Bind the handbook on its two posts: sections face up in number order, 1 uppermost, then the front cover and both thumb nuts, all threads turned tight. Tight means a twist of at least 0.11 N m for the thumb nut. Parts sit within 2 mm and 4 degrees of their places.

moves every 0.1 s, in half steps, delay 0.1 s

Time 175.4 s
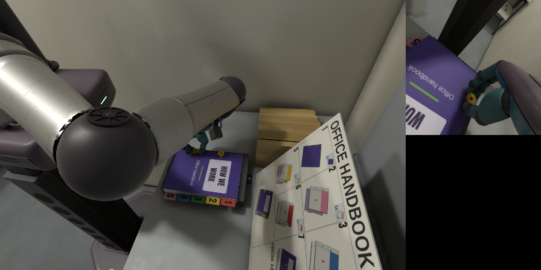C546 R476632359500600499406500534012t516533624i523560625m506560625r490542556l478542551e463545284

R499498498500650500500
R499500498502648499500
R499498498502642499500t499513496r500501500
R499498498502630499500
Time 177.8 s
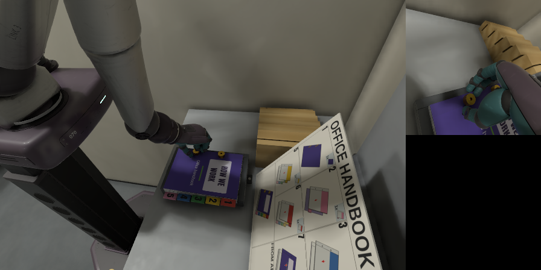C546 R476632359500600501584500554026t515526624i524567625m506566625r490541560l478541553e471499313

R497494499500494500500r500498504l501499504
R497490499500486500500l501499504
R498488501500460500500e470488453
R499492503500428500500r500501502l500500502e453498407
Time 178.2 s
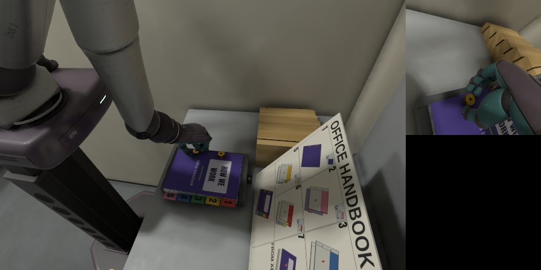C546 R476631359500600501580500560026t515526624i524567626m506567625r490539565l479539559e469497311

R497496499502406499500e434522363
R495498496500404500500
R497502490499412498500e393616301
R504500486496422498500e379660304
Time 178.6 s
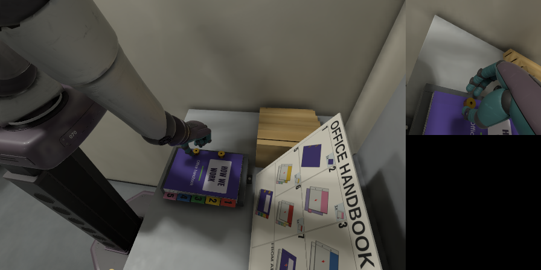C546 R475631360498600501541500591026t515526624i524567626m506567625r490540566l479539560e458503289

R509498488498420497500e389684338
R508494491501406497500e426672400
R503494498502386499500e484636465
R500496500503370501500
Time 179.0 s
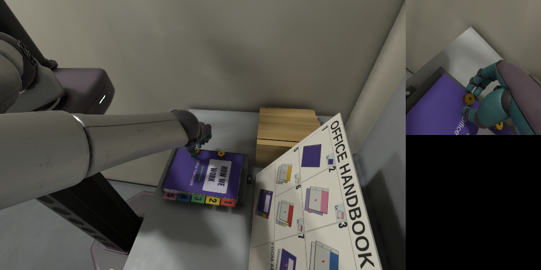C546 R476631358500600499492501600026t515526624i524567626m506567625r490540566l479539560e445530269

R499496503501358502500
R498498504501354502500
R498498504499352503500
R498500504499352503500
